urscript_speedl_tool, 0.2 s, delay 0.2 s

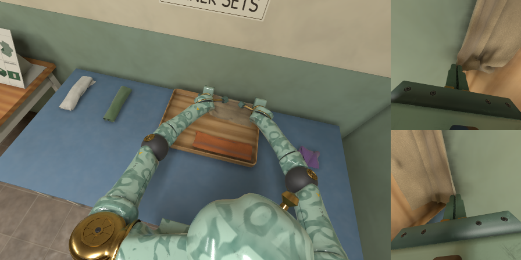R 344 763 633, 19 59 78, 13 -80 58, 2. L 111 756 692, 19 58 79, -12 82 -56, 2. Base. Camera 874, 4 85 53, 100 -5 0

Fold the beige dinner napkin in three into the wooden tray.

speedl(in_tool([-0.001, -0.011, 0.027, -0.11, 0.02, 0.03]), a=5) # right
rq_move(246) # right
speedl(in_tool([-0.001, 0.010, 0.028, 0.09, 0.02, -0.01]), a=5) # left
rq_move(253) # left
set_base([0.000, 0.000, 0.00])
